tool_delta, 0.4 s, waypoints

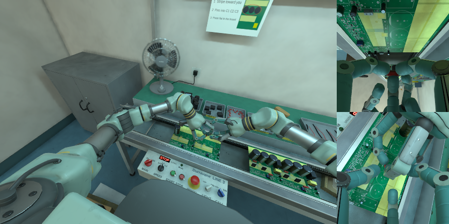R 242 511 404, -67 70 26, 36 0 93, 45, tips 0 -31 147, 26 15 146, -26 15 146. L 214 543 405, 62 75 -24, -2 32 95, 11, tips 0 13 132, 12 -7 132, -12 -6 132. Base. Head 22 42. Camera 680, 2 68 73, 100 -3 0

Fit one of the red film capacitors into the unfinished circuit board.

R499501528500505499500t500500500i500500500m500500500 L500500500500500499489t500497498i497500499m503502499 B500500500 E500500
